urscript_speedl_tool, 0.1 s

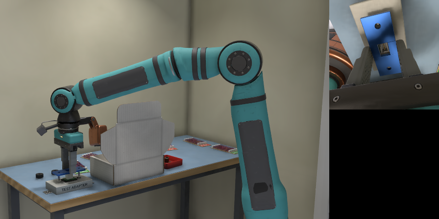R -301 431 1385, 0 100 0, -65 0 76, 37. Camera 498, 0 17 99, 100 -2 0

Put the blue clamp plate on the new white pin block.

speedl(in_tool([-0.003, -0.001, 0.030, 0.00, 0.00, 0.00]), a=5)
rq_move(182)
